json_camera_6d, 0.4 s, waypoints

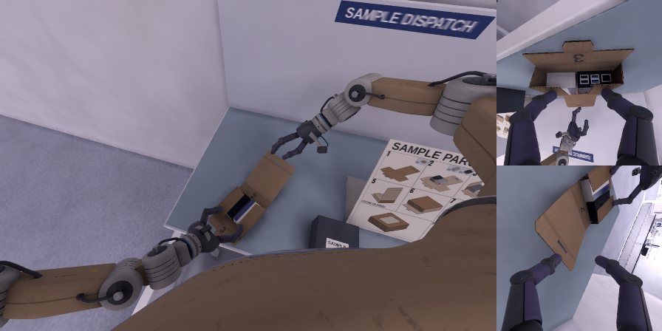R 111 -41 662, -70 54 48, -66 -23 -71, 53, tips 0 -36 147, 0 33 147. L -60 166 603, 53 -20 83, -76 -55 35, 70, tips 0 43 146, 0 -43 146. Base. Head -18 57. Camera 643, 0 -54 -84
{"right": {"position": [0.111, -0.041, 0.662], "rotation": [0.276, 0.813, -0.513, -0.663, -0.226, -0.714], "gripper": 0.053, "thumb": [0.000, -0.036, 0.147], "index": [0.000, 0.033, 0.147]}, "left": {"position": [-0.060, 0.166, 0.603], "rotation": [-0.385, 0.810, 0.443, -0.758, -0.551, 0.348], "gripper": 0.070, "thumb": [0.000, 0.043, 0.146], "index": [0.000, -0.043, 0.146]}, "base": [0.000, 0.000, 0.000], "head": [-0.313, 0.996]}

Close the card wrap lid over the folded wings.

{"right": {"position": [0.081, -0.044, 0.593], "rotation": [0.280, 0.806, -0.522, -0.660, -0.234, -0.714], "gripper": 0.046, "thumb": [0.000, -0.030, 0.145], "index": [0.000, 0.033, 0.147]}, "left": {"position": [-0.060, 0.169, 0.608], "rotation": [-0.387, 0.814, 0.432, -0.755, -0.549, 0.358], "gripper": 0.070, "thumb": [0.000, 0.044, 0.147], "index": [0.000, -0.043, 0.147]}, "base": [0.000, 0.000, 0.000], "head": [-0.310, 0.995]}
